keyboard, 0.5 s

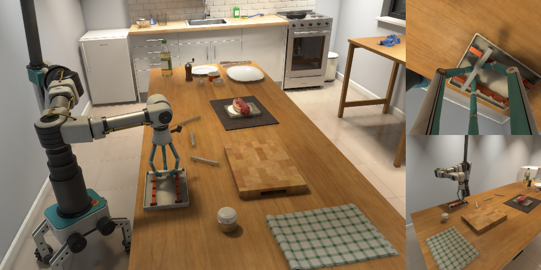R -184 747 1097, -1 100 2, 13 2 -99, 25, tips 0 -6 200, 21 14 200, -22 13 200. Base. Camera 783, -2 47 88, 100 4 0

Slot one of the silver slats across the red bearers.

> f3 x13 thumb 0 -10 3 index 6 8 1 middle -3 11 1
